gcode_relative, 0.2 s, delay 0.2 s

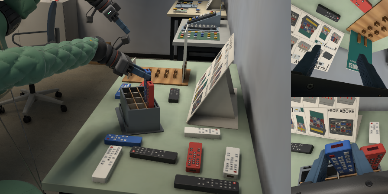R 788 -96 192, 82 27 -51, 32 -95 2, 42. L 671 152 304, 62 21 -76, -32 95 0, 68. Base. Camera 938 -1290 617, -11 91 -39, 99 12 0

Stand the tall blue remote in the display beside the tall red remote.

T1 G91 G1 X0.3 Y-2.5 Z-7.4 A0.7 B0.1 C0.0 S32.3
